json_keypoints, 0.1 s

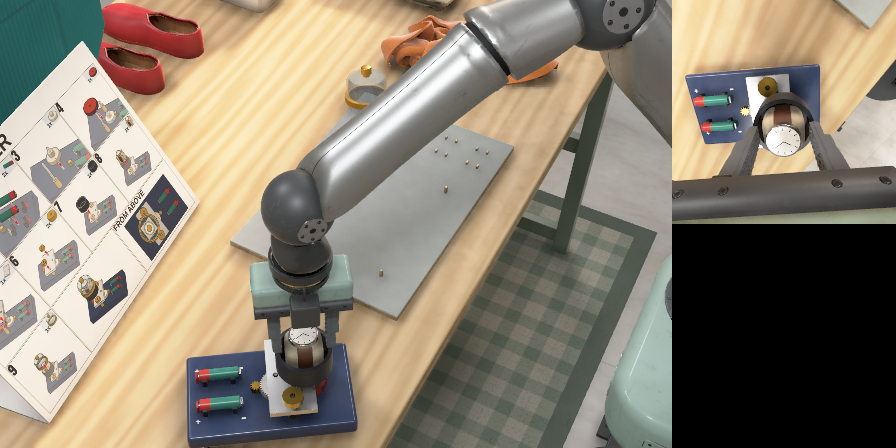R 479 343 126, 0 0 -100, -80 -60 0, 53. Base. Camera 121 909 1027, 33 -60 -73, -87 -49 0
{"arm": {"points": [478.9, 343.2, 245.6, 508.7, 364.6, 125.6, 450.0, 321.0, 125.6]}, "base": [0.0, 0.0, 0.000]}

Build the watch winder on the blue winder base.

{"arm": {"points": [482.1, 333.5, 273.6, 512.8, 353.5, 153.6, 452.2, 312.6, 153.6]}}
